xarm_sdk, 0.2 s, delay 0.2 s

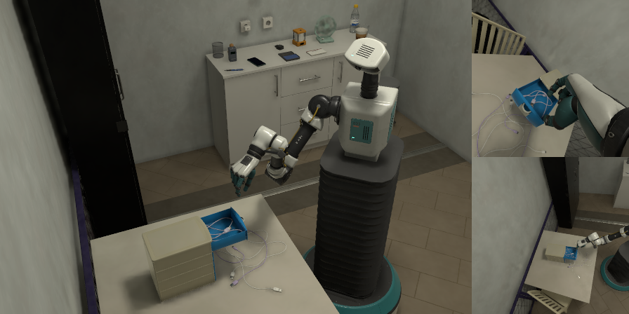R 503 -343 312, 25 -9 -96, 92 -28 27, 25, tips 6 17 124, 21 71 123, 6 45 64, -10 42 57, -22 41 52. Camera 1717 260 1415, -73 -37 -57, -42 90 -5
arm.set_servo_cartesian([503.3, -343.1, 312.3, 164.4, 0.8, 73.1])
arm.set_gripper_position(225)
arm.move_thumb(6.2, 17.2, 123.5)
arm.move_index(20.6, 70.6, 122.6)
arm.move_middle(6.4, 44.6, 64.2)
arm.move_ring(-10.1, 41.9, 57.5)
arm.move_little(-21.6, 41.2, 52.3)

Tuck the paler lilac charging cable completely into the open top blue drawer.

arm.set_servo_cartesian([486.4, -342.7, 323.3, 161.4, -0.5, 60.6])
arm.set_gripper_position(234)
arm.move_thumb(6.2, 17.3, 123.5)
arm.move_index(20.6, 72.9, 123.8)
arm.move_middle(6.4, 44.6, 64.5)
arm.move_ring(-10.1, 41.8, 57.5)
arm.move_little(-21.0, 40.7, 52.6)
